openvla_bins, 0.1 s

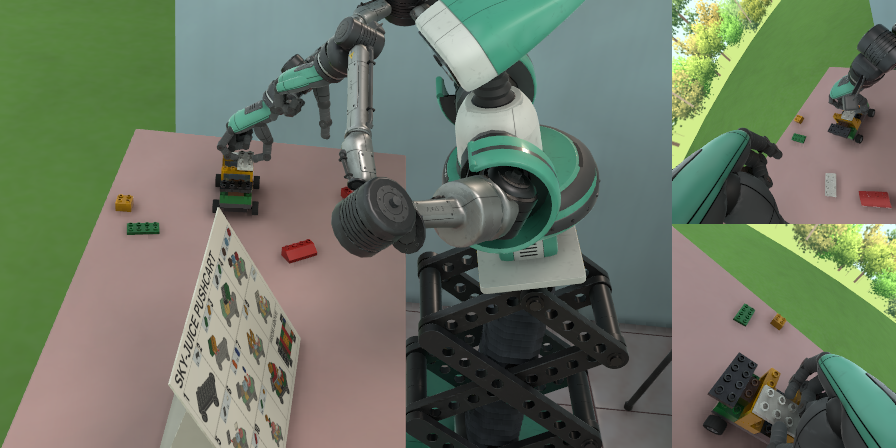R -186 -126 2205, -7 84 53, -100 -5 -6, 16, tips 17 25 107, 17 67 108, 7 44 67, -10 42 60, -22 40 54. L -64 -177 1882, -9 82 56, 88 33 -34, 61, tips 15 5 124, 15 -98 125, 6 -44 74, -10 -40 66, -22 -39 59. Base. Camera 1251, 8 -82 -57

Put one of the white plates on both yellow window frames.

128 128 128 128 128 128 43 128 127 128 128 129 128 128 128 128 128 128 128 128 128 128 128 128 128 128 128 128 162 128 128 128 128 128 128 128 128 128 128 128 128 128 128 128 128 128 128
